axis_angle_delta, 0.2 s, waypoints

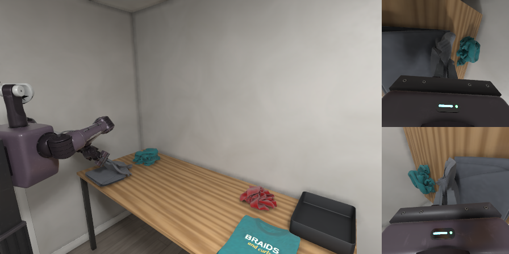R 584 -90 138, 67 -32 -67, -60 29 -74, 8. L 661 73 137, 67 -32 -67, 60 -28 74, 8. Base. Camera -633 -1046 779, 94 25 -24, 25 -97 0

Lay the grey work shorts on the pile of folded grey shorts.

right position: -1.3 0.5 -1.2; rotation: -0.40 -0.34 -0.85 0.1; gripper: 0.5
left position: -1.3 0.6 -1.1; rotation: 0.20 -0.86 0.48 0.1; gripper: 0.7
base: 0.0 0.0 0.0
